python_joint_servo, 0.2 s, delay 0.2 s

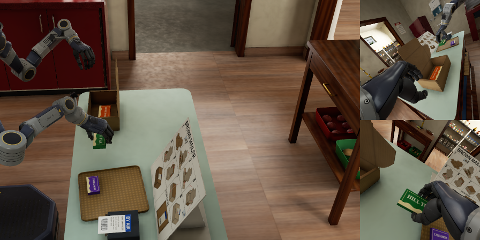R joints 47 78 -99 103 42 -58 72, 533 -131 863, 4 16 -99, 100 -1 4, 47, tips 15 15 124, 21 77 125, 4 77 125, -13 77 122, -28 90 109. L joints 63 39 -20 77 82 -107 -63, 448 369 913, 18 -42 -89, -58 69 -44, 36, tips 15 -21 125, 21 -72 125, 4 -72 125, -13 -72 121, -28 -75 109. Torso joints 530. Base. Camera 643 -1589 2054, 12 79 -60, 99 -13 4
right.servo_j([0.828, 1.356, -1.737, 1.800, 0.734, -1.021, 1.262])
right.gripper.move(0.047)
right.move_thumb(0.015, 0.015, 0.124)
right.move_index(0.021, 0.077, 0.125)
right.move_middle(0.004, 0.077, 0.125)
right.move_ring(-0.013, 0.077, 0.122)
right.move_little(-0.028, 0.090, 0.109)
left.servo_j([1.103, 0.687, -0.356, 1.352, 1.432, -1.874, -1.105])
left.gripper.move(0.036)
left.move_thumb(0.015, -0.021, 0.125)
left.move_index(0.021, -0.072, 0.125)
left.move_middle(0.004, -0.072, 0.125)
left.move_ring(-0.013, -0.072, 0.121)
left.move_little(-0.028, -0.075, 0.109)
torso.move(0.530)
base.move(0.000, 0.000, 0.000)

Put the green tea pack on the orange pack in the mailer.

right.servo_j([0.448, 1.325, -1.665, 1.726, 0.660, -1.240, 1.493])
right.gripper.move(0.032)
right.move_thumb(0.014, 0.030, 0.122)
right.move_index(0.021, 0.069, 0.124)
right.move_middle(0.004, 0.072, 0.124)
right.move_ring(-0.013, 0.075, 0.122)
right.move_little(-0.027, 0.090, 0.109)
left.move_thumb(0.015, -0.021, 0.124)
left.move_middle(0.004, -0.073, 0.125)
